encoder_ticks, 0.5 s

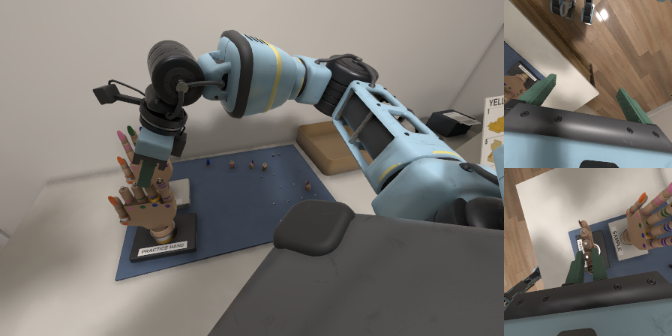R joints 129 54 -85 115 -86 72 15, 518 -173 219, 32 35 -88, 75 -66 1, 15. L joints 142 40 -62 119 130 -115 93, 323 174 366, 0 0 -100, 0 100 0, 110. Torso joints 376. Base. Head -52 40. Camera 178 -67 487, 47 -61 -64, -79 -61 0
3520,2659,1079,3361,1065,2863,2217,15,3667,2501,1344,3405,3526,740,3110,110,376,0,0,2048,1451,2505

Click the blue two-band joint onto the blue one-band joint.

3520,2660,1079,3363,1064,2863,2217,33,3668,2501,1344,3405,3526,740,3110,110,376,0,0,2048,1451,2504
